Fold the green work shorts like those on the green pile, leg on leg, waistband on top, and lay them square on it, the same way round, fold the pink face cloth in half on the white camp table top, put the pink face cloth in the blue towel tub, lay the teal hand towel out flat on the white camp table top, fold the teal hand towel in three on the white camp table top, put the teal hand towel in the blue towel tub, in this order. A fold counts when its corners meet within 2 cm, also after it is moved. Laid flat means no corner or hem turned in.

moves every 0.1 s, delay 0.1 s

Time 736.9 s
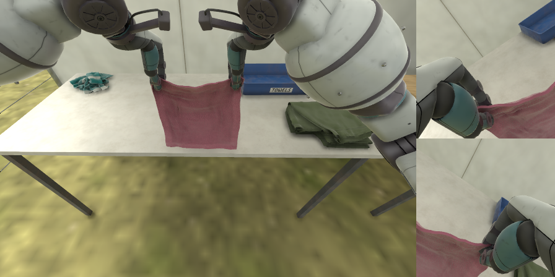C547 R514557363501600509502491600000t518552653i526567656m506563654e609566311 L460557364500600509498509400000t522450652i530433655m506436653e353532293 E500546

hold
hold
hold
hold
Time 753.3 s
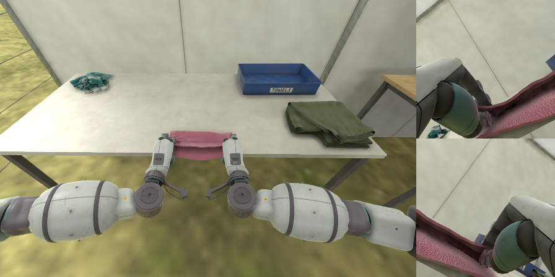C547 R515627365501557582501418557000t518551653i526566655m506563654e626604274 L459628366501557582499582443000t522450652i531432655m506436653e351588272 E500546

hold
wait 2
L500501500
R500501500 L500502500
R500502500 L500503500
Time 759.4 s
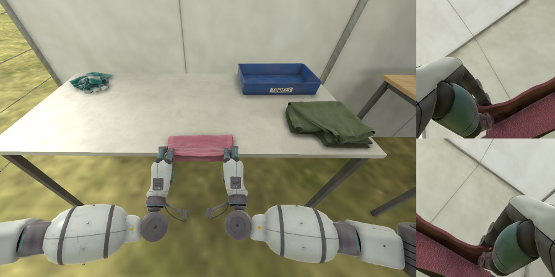C547 R515628355502525597501403525000t519547654i530566656m506567654e623612268 L459628354502524597499597476004t521454653i530430654m506430654e354598267 E500546

R500500500501500500500t503501499i500504498m500502500 L500499500501500500500t500503500i500498500m500498500
R500500500501500500500t502496500i500506497m500504500 L500499499501500500500t500505500i500495500m500496500
R500500499501500500500t500498500i500499499m500501500 L500499499502500500500t500501500i500499500m500499500
R500499499502500500500t499495501i500502501m500504500 Lt500504500i500496500m500496500
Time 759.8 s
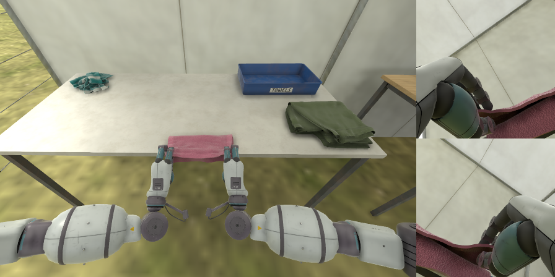C547 R516628355502523597500403523005t522547653i530573653m506570655e623612268 L459627354502523597499597477014t521459653i530426654m506425654e354598267 E500546

R500499499t499496500 L500499499501500500500t500501500i500498501m500498500
R500499498502500500500t499493500i500505500m500507499 L500499498502500500500t500505500i500495500m500495500
R500499496502500500500t500498500i500501500m500501500 L500500496t500501500i500498500m500499500
R499500493502500500500t500496500i500503500m500503500 L500500493502500500500t500504500i500496500m500496500
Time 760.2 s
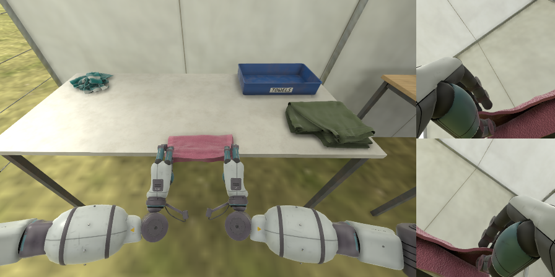C547 R516627354502520598500402520014t521541653i530575654m506575654e623612268 L459627354502520598499598480021t521462653i530422654m506421655e355598267 E500546

R500500489503500500500 L500500489503500500500t501501500i500499500m500499500
R500500486503500500500t500494500i500505500m500506500e500502498 L500500486503500500500t501505500i500496500m500495500e501503498
R500500486503500500500t500499500i500501500m500502500 L500501485503500500500t500501500i500499500m500499500e501502498
R500500488503500500500t500497500i500504500m500504500 L500501487503500500500t500504500i500496500m500496500
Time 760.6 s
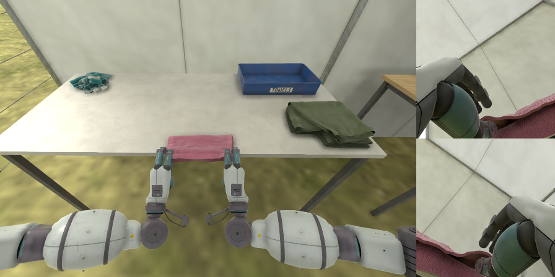C547 R516627349502517599501401517021t521537653i530579654m506579654e623613266 L459627349502516599500599484027t522466653i530419654m506418655e354599265 E500546

R500502489503500500500i500501500m500501500 L500501490504500500500t500501500i500498500m500499500
R500504491504500500500t500495500i500505500m500505500 L500503492504500500500t500505500i500495500m500496500
R499506493504500500500t500498500i500501500m500501500 L500505493504500500500t500501500i500499500m500499500
R499508494504500500500t500496500i500504500m500504500 L500509494504500500500t500504500i500496500m500496500
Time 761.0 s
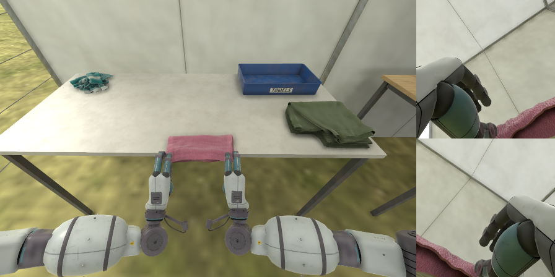C547 R515628345502511599501401511027t521534653i530582654m506582654e623614265 L458628345502511599499599489033t521469653i530415654m505415655e355601264 E500546

R500510495505500500500t500499500i500501500m500501500 L500511495504500499500t500501500i500499500m500499500
R501512496505500500500t500495500i500505500m500505500 L500513495505500499500t500505500i500496500m500496500
R500513497504500500500t500493500i500507500m500507500 L500512496504500500500t500505500i500496500m500495500
R500509498t500493500i500507500m500507500 L500508498i500496500
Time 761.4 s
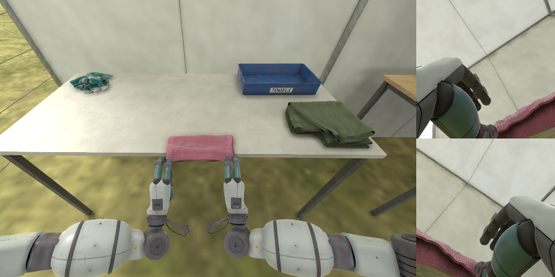C547 R515632343501505600500400505034t521531653i530585654m505586654e621617264 L458632342502504600500600496039t521472653i530412654m505412655e357604263 E500546

L500503500501500500500
R500500500
hold
Rt501499500i500501500 Lt500501500i500499500m500499500
R499502501501500499500t501498500i500502500m500502500 L501503500t500502500i500498500m500498500
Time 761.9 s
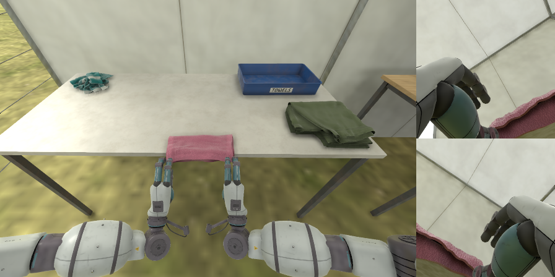C547 R515634343502504600501400504045t521525653i530591655m505591654e620618263 L458633342502503600500600497046t521475653i530409654m505408655e358606263 E500546

R499504501i500501500m500501500 L502505501501499500500i500499500m500499500
R499505502501501500500t500497500i500503500m500503500 L503507503t500504500i500497500m500497500e506503506
R499504504501501500500t500498500i500501500m500501500 L502506504t500502500i500499500m500499500e505502506
R499504505501500500500t500496500i500503500m500503500 L502505505501500501500t500504500i500496500m500496500
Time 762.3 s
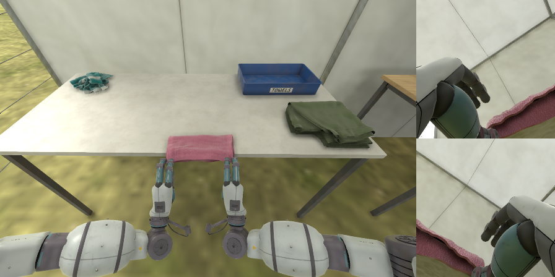C547 R515635343502502600500400502050t521523653i530593655m505593654e618619264 L459635343501502600500600498051t521478653i530406655m505406655e360607264 E500546

R499503505502500500500t500498500i500501500m500501500 L501504505t501501500i500499500m500499500
R499502505t500496500i500503500m500504500e497499506 L501502505501500500500t501504500i500496500m500496500
R499501506 L501501506
R500500508t500498500 L501501509t500503500
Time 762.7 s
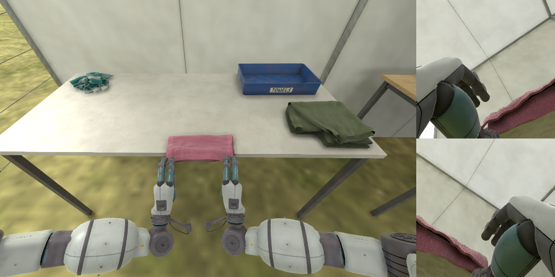C547 R515636346502500600500400500056t521520653i530596655m505596655e617619265 L460637345501500600500600500057t521480653i530404655m505403655e361608266 E500546

R501500510 L500500511
R501500512 L500500513
R500500514 L500500515
R500500514 L500500516
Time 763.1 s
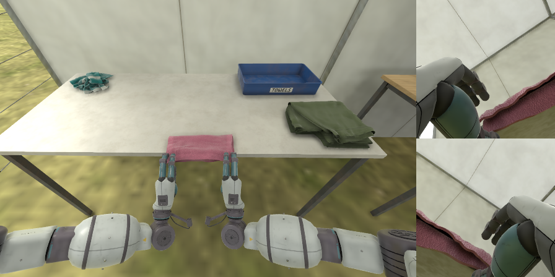C547 R515636350502500600500400500058t521519653i530597655m505598655e616619267 L460637350501500600500600500060t521482653i530402655m505401655e363608267 E500546

R500500514 L500500515
R500500511 L500500512e503498507
R500500508m500499500 L500500509t500499500m500501500
R500500504 L500499506
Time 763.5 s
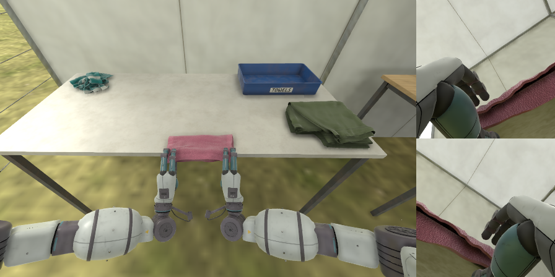C547 R515636355503500600500400500058t521519653i530597655m505598655e615619269 L460637356501500600500600500060t521482653i530402655m505401655e364608269 E500546

R500499502t500501500i500499500m500498500 L500498502i500501500m500502500
R500497499t500504500i500498500m500499500 L500496499t500499500
R500496498t500502500i500499500m500499500 L500494498t500498500i500502500m500502500
R500496498t500502500i500499500m500499500 L500494499i500501500
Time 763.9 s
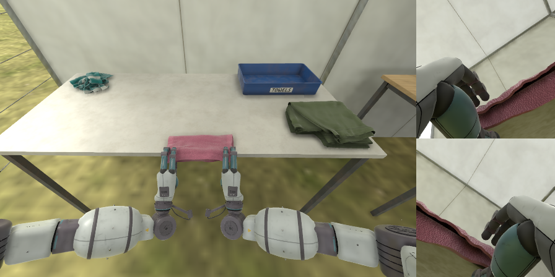C547 R515635356502500600500400500055t521520653i530596655m505596655e615618269 L460636356501501600500600499058t522481653i530403655m505403655e364607270 E500546

R500496498t500506500i500496500m500497500e502496503 L500495499t500493500i500504500m501503500
R500496498t500502500i500497500 L500496498t500498500i500503500m500503500
R500497498t500505500i500496500 L500496497t500497500
R500497498t500499500i500499500 L500497497t500490499i500507499m500505499
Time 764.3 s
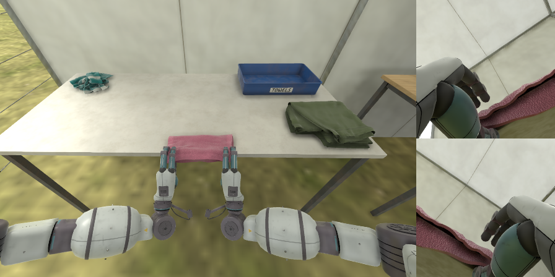C547 R515634355502500600500400500049t521524653i530593655m505594654e616617270 L460634356501501600500600499051t522477653i530406655m506406655e363606270 E500546

R500497498t500503500i500497500m500496500 L500497498t500498500i500503500m500503500
R500497498m500498500 L500498498t500497500i500504500m500504500
R500497499t501509499i500494499m500497499 L500498498t500498500i500502500m500502500
R500497499t500501500i500498500m500498500 L500498498t501489498i500507499m500504499
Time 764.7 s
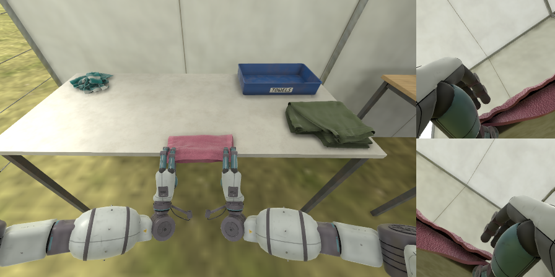C547 R515632354502500600500400500044t522526653i530590655m505591654e616617269 L460633355501501600500600499042t522473653i530410654m506410655e362606269 E500546

R500498499t500503500i500496500m500495500 L500497498t500499500i500502500m500503500
R500498499t499502501i500497501 L500498498t499499500i500503500m500505500
Ri500496500m500495500 L500498498t499504501i500498501m500499501
Rt500502500i500499500m500499500 Lt500494499i500504499m500501499
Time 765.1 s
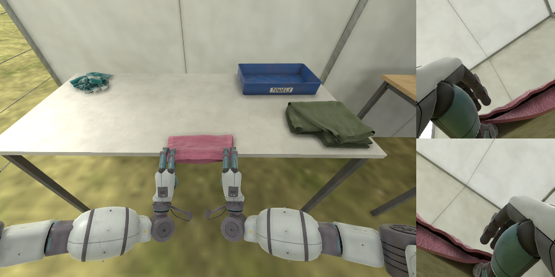C547 R515631354502500600500400500035t522530653i530585655m505586654e617617269 L460632354501501600500600499034t522469653i530414654m506415654e362606269 E500546

Rt501509498i500494498m500496499 Lt500501500i500500501m500501500
Rt500503500i500498500m500498500 Lt500498500i500504500m500505500
Rt500501500i500499500m501500500 Lt500499501i500503501
Rt500505499i500497500m500499500 L500500499i500504500
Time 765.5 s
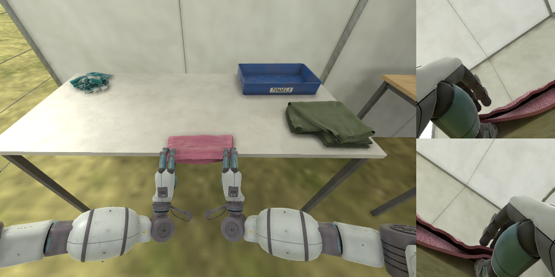C547 R515631354502500600500400500026t522536653i530581654m506583654e617617269 L460631354501501600500600499031t521468653i530416655m506417654e362606269 E500546

Rt499500500i500499500m500498500 Lt500499500
Rt500504499i500498500m500499500 Lt500494499i500505499m500503499
Rt501509498i500495499m500497499 Lt500499500i500501500m500501500
Rt500499501i500499501m500498501 Lt500498500i500502500
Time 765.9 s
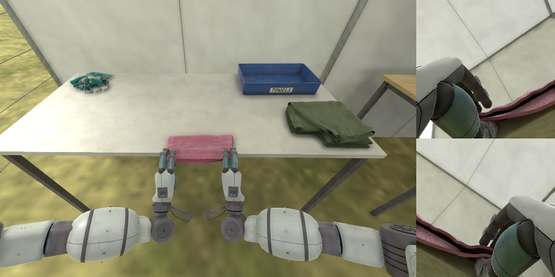C547 R515631354502500600500400500023t522538652i530580654m506582654e617617269 L460631354501501600500600499023t522464653i530421654m506420654e362606269 E500546

Rt500497501i500501501m500500501 Lt500493498i500505498m500502499
Rt500501500i500498500m500498500 Lt500499500i500501500m500502500
Rt499498501i499500500m500498500 Lt500497500i500502500m500501500
Ri499500500 Lt500494499i500504500m500502500
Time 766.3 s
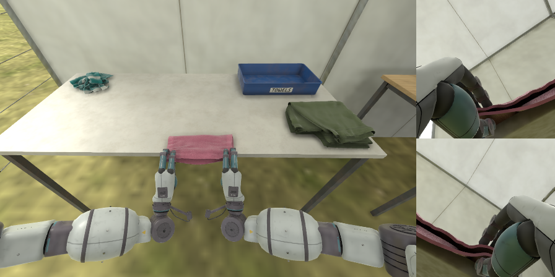C547 R515631354502500600500400500019t522540653i530577654m506580654e617617269 L460631354501501600500600499018t522460652i530424654m506421654e362606269 E500546

Ri500502500 Lt500503501i500499501m500499501
Rt500502500i501499500m500499500 Lt500498500i500502500m500502500
L500501500t499504501i500498500m500500501
Rt501507498i500496499m500498499 Lt500499500i500501500m500501500
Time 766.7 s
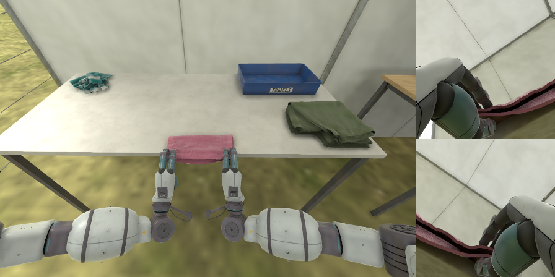C547 R515631354502500600500400500020t521538654i530578654m506579655e617617269 L460631354501501600500600499016t522460653i530425654m506422654e362606269 E500546

Rt500501500i500498500m500498500 Lt500494499i500504499m500502499
Rt500504499i500498500 Lt500498501i500501501m500503500
R500501500t499499501i500501501 L500501500t500499500i500501500m500501500
R500502500t500503500i500497500m500497500 Lt501494498i500505498m500504499
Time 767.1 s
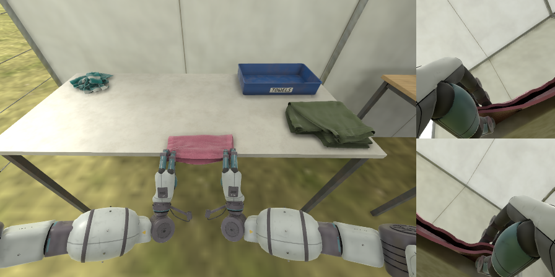C547 R515632354502500600500400500013t522542653i530575654m506577654e617617269 L460632354501501600500600499012t522458653i530426655m506424654e362606269 E500546

R500502500t500503500i500495500m500495500 L500502499t502482494i500512496m500507498
R500502500t500505500m500495500 L500502499t502478492i499515495m501509497
R500503500i500495500m500495500 L500503500
R500503500t500504500i500495500m500495500 L500503500
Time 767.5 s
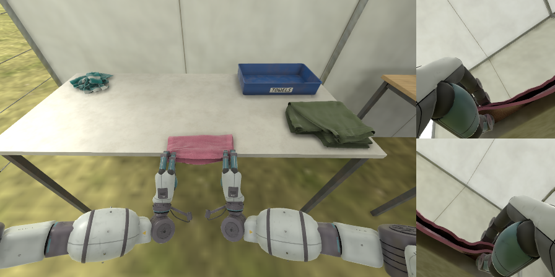C547 R515632354502500600500400500006t522545653i530571655m506572655e616617269 L460632353501500600500600500002t522453651i530430654m506430653e362606268 E500546

Rt500505500i500494500m500495500 L500502500t502481493i500513495m500504498
Rt500506500i500493500m500494500 Lm500505498
Rt500502499i500492499m500494499 Li500514495
Ri499496499m500493499 Lt502481493
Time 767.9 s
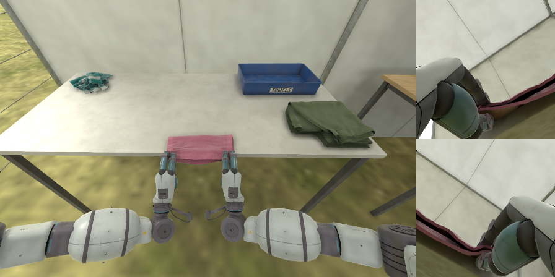C547 R515633354502500600500400500004t521544655i530569656m506568656e616617269 L460633353501500600500600500002t522452652i529430654m506430653e362607268 E500546

Rt500512497i499492497m500496498
Rt501523494i499487495m501495497 Lt502480493m500505498
Rt503531490i499481493m501493495
Rt503533488i499478491m501490494 Lm500506498
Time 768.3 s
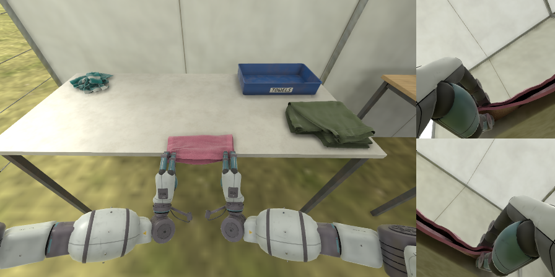C547 R515633354502500600500400500002t521545655i530567656m506567656e616617269 L460633353501500600500600500002t522452652i529430654m506430653e362607268 E500546

Li500515494
Ri497479491 Lt502480492
Ri492482492m501492496 Li500516494
hold
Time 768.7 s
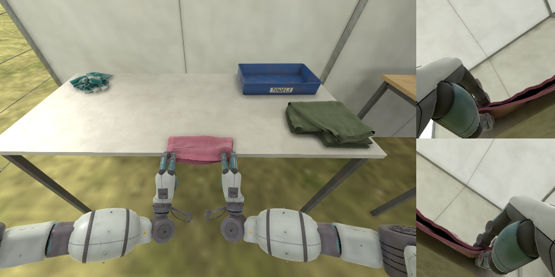C547 R515633354502500600500400500000t521546654i534566656m506565654e616617269 L460633353501500600500600500002t522452652i530430654m506431653e362607268 E500546

Ri495480492
Ri498479491
hold
hold
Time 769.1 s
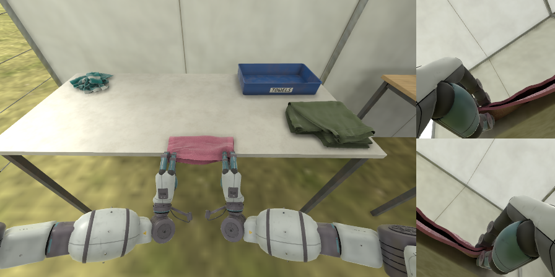C547 R515633354502500600500400500000t521546655i534566656m506565654e616617269 L460633353501500600500600500001t523452652i530430654m506431653e362607268 E500546

Lt502479492
hold
R500498500 L500498500499500500500
R500491501496499500500 L500490501496500500500m500506498e494491502
R500484502492499500500 L499483503493500500500
R500479503491500500500 L500478504491500500500
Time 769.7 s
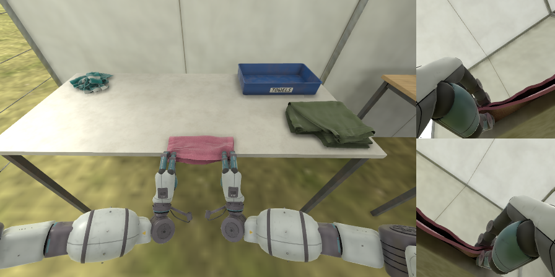C547 R515632354502502600500400502000t522547655i535566656m506565654e617616269 L460632353501503600500600497001t523452652i530430654m506431653e361605268 E500546

R500478503490500500500 L500477504489500500500i499516494
R500477504488500500500e513485503 L500477505488501500500
R500477505487499500500e512484505 L499477507488501500500
R500477507487499500500e511485505 L499477508487500500500t502478492i499516494
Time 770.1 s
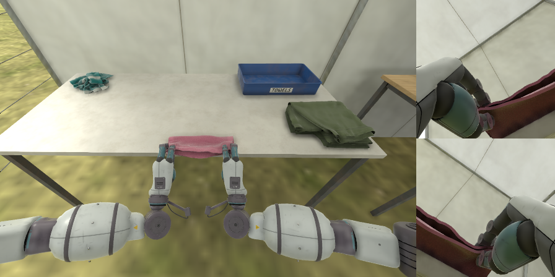C547 R515623356502518598500402518000t522546655i535566656m506565654e622612269 L460623356501518598500598482001t523453652i530430654m505432653e355598268 E500546

R501477508486500501500e509486506 L500478508485500500500
R501477508485500501500e508485508 L501477510485500500500m501505498
R500477509484500500500i494480492e507484510 L500477511484500500500t502477491i500516494e491477507
R500478510483500500500e504483512 L500477512484500500500e492475509
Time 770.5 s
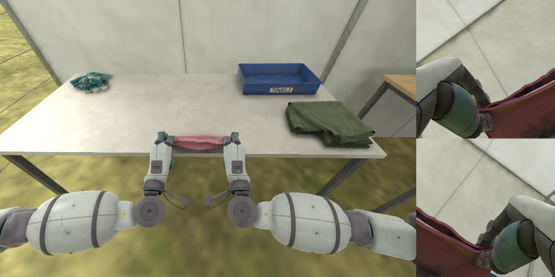C547 R515614359501538592501408538000t522546655i535566656m506565654e626605272 L460614359501538592499592462001t522453653i529431654m506433653e351590269 E500546

R501476512483500500500e503482514 L500476512483500500500
R501475512483500500500e502481517 L500476512483500500500
R501475512483500500500i500478491m500492497e500479519 L500475512482500500500i498516494
R500474513483500500500e498477521 L499475513482500500500
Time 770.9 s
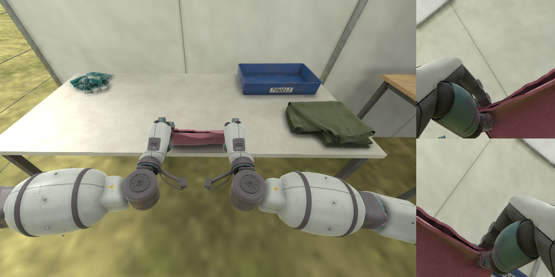C547 R515605363501560580501420560000t519546654i529567656m506565654e628598278 L460605364501560580499580440000t522453653i531431654m506433653e348580273 E500546

R500475514482500500500e496476523 L499474514482500500500m500505498
R500475514482500501500i491483493e495475523 L500475514482500500500
R500476514482500501500e494475523 L500476514482500500500t503476491
R501477514482500500500 L500477514483500500500
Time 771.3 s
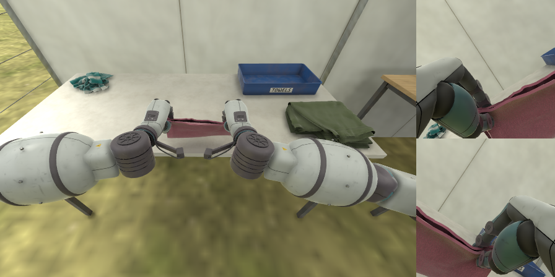C547 R515595369500580560501440580000t520547654i534564656m505564654e626585290 L460594370501580560499560420000t521453653i529432654m506434653e348565282 E500546

R501479514483500500500i498480491m501491496 L500479514483500500500
R501480513484500500500 L499481513483500500500i500516494
R501482513484500500500i499479491 L499483513484500501500
R501484512484500500500 L499484512484500501500
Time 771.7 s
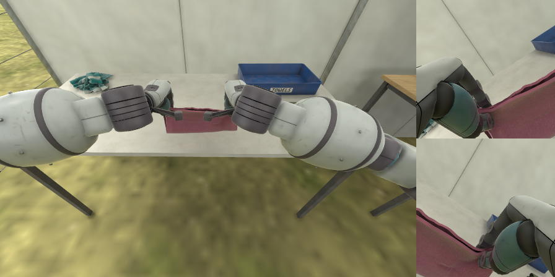C547 R515587373500591541501459591000t518547654i533565656m505566655e623579296 L460587374501591541499541409000t521453653i529432654m506434653e350558287 E500546

R501485512485500500500e489481517 L500485512485500500500m501505498e510480516
R501487511486500500500e491482515 L499486511486499500500t502475490
R501488510487501500500 L499488510487499500500
R501490509488500500500 L499490509488500500500
